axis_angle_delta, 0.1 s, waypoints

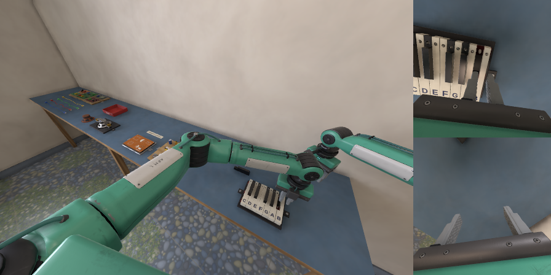R 674 -328 98, 0 0 -100, 76 65 1, 80. L 516 -206 65, -1 0 -100, -24 -97 0, 16. Base. Camera 140 22 623, 76 23 -61, 28 -96 0

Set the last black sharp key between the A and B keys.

right position: 0.0 0.0 0.0
left position: 2.5 3.0 2.6; rotation: 0.02 0.00 1.00 16.3; gripper: 5.6
base: 0.0 0.0 0.0
